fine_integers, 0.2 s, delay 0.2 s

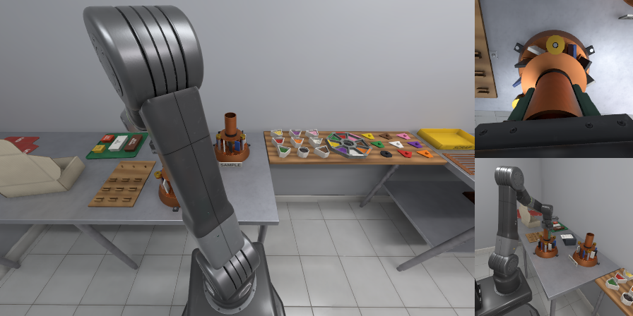R 440 195 160, 1 0 -100, 1 -100 0, 59. Base. Head -6 42. Camera -89 -9 646, 74 -7 -67, -10 -99 0
44012,19476,16014,-31412,-226,-160,5856,0,0,0,-1012,7376

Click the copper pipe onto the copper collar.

43989,19467,16153,-31424,-305,-5,4960,-9,7,1,-1019,7378
